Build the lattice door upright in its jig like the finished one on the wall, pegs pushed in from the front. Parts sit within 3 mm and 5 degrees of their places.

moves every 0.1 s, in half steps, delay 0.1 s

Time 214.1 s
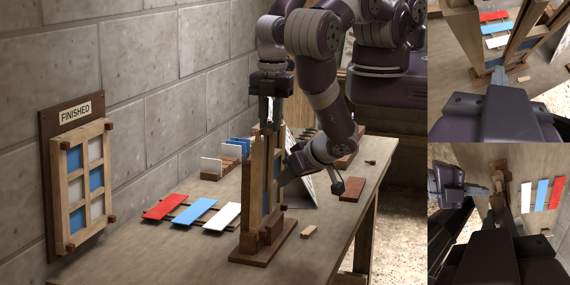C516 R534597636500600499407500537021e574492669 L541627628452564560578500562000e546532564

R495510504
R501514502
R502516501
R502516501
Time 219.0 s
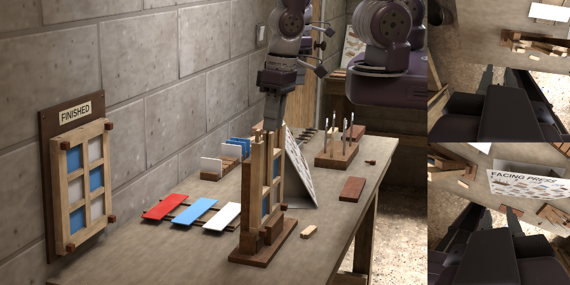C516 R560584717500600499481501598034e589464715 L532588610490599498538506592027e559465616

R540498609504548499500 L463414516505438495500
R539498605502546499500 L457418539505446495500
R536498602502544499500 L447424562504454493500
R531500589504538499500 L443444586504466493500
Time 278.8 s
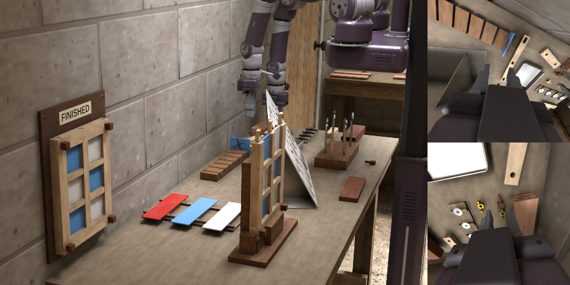C516 R561660894500600500407500537030e576536883 L535636825500600499519501598040e556516802

L555584541504520499500
L535576523502512499500
L517562510502506501500
L505536503
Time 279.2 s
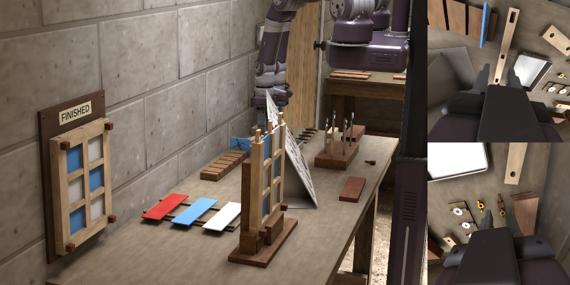C516 R562660894500600500407500537030e576536883 L547653835501600499533501594040e563533810

L502512499
hold
hold
hold
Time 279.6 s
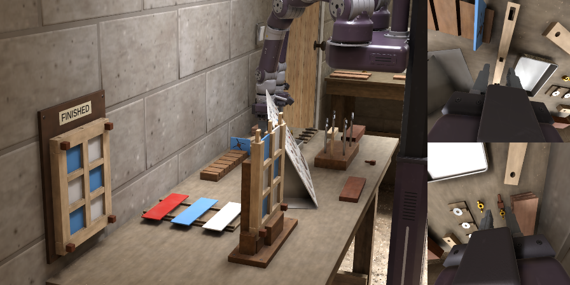C516 R561660894500600500407500537030e576536883 L548658835500600500534500594040e563537811

hold
R499498496
R498496494 L499498496
hold
hold
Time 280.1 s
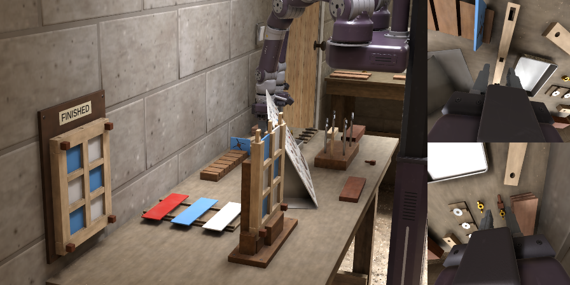C516 R561660894500600500407500537030e575536883 L547658835500600500534500594040e563537810

hold
R502512499
R501524502500498500500
R501528502
R501526502
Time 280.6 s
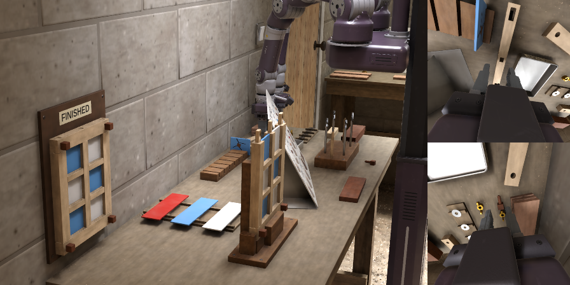C516 R561663894500600500407500537030e576539883 L547658835500600500534500594040e563537810

R502516499
hold
hold
hold
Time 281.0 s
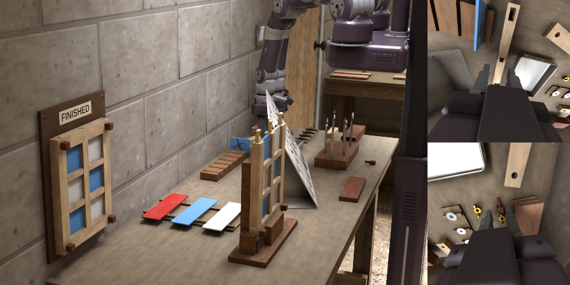C516 R561667895500600500407500536030e576543883 L547658835500600500534500594040e563537810

R499502498500498500500 L502526499
R499506496500496500500 L501550502
R499512496 L502550499
R501516498 L502536499
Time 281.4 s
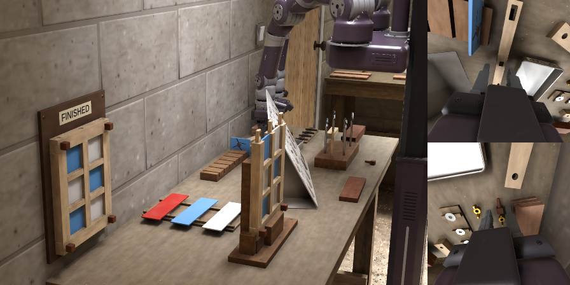C516 R561668894500600500406500535030e576543883 L547665836500600500534500594040e563543810

R501518498 L501530498
R503518497 L501528498
R501516498 L501516498
R501514498 L501504498
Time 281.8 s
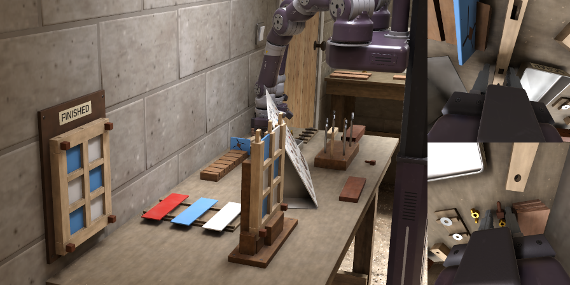C516 R561672894500600500406500535030e576548883 L547671836500600500534500594040e564551810

R501508498
R501504498
hold
hold
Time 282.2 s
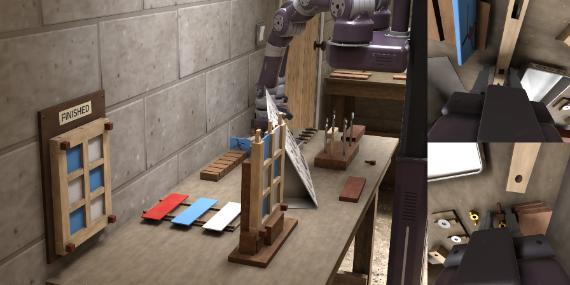C516 R561673894500600500406500535029e577550882 L547671836500600500534500594040e564552810

R501502498
R501500498500500500471 L501498498500500500474
L501498498
hold
hold
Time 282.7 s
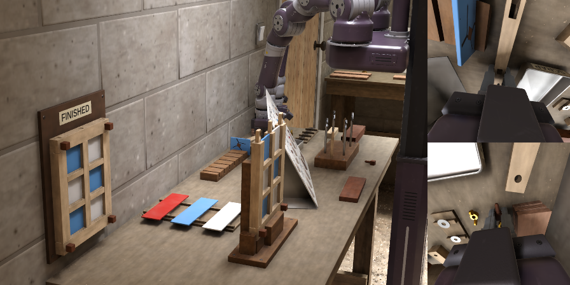C516 R561673895500600500406499535015e577549882 L547672836500600500534500594021e564552810

hold
L501498498500500500492
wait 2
R503472497499502498500 L501466498
R505440496499508498500 L501432498
R508408492500522500500 L502398493
